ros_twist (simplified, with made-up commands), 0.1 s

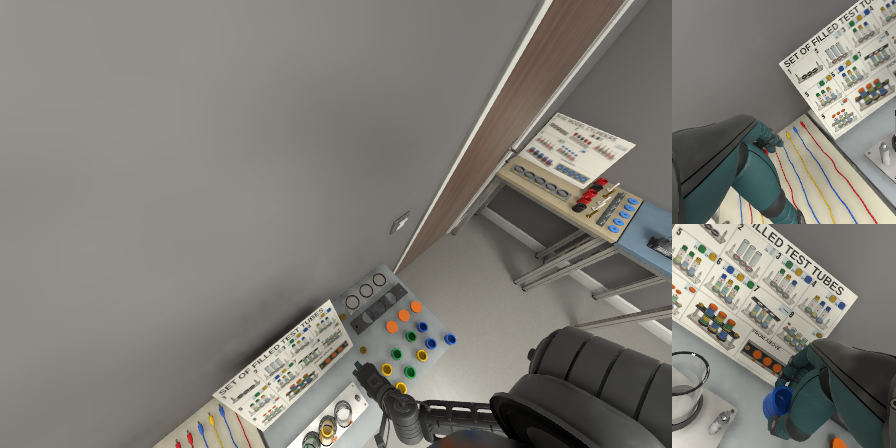R 147 -109 145, 0 0 -100, 100 3 0, 33, tips 14 21 124, 24 68 126, 6 70 125, -10 42 57. L 82 367 243, 0 0 -100, -100 2 0, 96, tips 15 12 123, 21 -106 124, 4 -106 125, -13 -107 122. Base. Camera 217 -43 1057, 45 -34 -83, -60 -80 0

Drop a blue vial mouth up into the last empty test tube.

right_twist: {linear: {x: -0.061, y: 0.198, z: 0.083}, angular: {x: -0.01, y: 0.00, z: 0.29}}
right_gripper: {position: 0.018}
right_thumb: {thumb_x: 0.000, thumb_y: 0.000, thumb_z: 0.000}
right_index: {index_x: 0.000, index_y: 0.000, index_z: 0.000}
right_middle: {middle_x: 0.000, middle_y: 0.000, middle_z: 0.000}
right_ring: {ring_x: 0.000, ring_y: 0.017, ring_z: -0.014}
left_twist: {linear: {x: 0.000, y: 0.000, z: 0.000}, angular: {x: 0.00, y: 0.00, z: 0.00}}
left_gripper: {position: 0.096}
left_thumb: {thumb_x: 0.000, thumb_y: 0.000, thumb_z: 0.000}
left_index: {index_x: 0.000, index_y: 0.000, index_z: 0.000}
left_middle: {middle_x: 0.000, middle_y: 0.000, middle_z: 0.000}
left_ring: {ring_x: 0.000, ring_y: 0.000, ring_z: 0.000}
cmd_vel: {linear: {x: 0.000, y: 0.000}, angular: {z: 0.00}}
